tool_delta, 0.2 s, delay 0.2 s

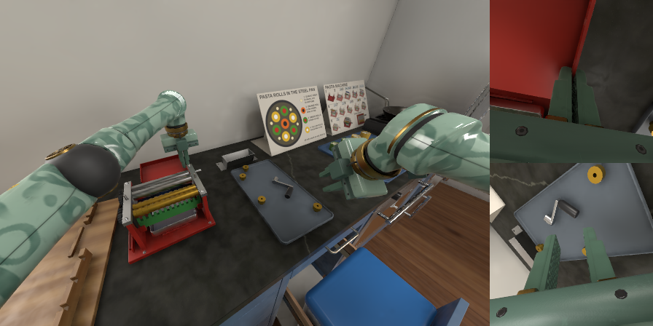R 204 266 308, -13 82 56, 8 57 -82, 26. L -220 345 499, 0 100 0, 87 0 49, 3. Base. Head -1 34. Camera 1349, 0 57 82, 100 0 0

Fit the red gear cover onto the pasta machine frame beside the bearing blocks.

R500500500 L500500500500500500498 B499499532
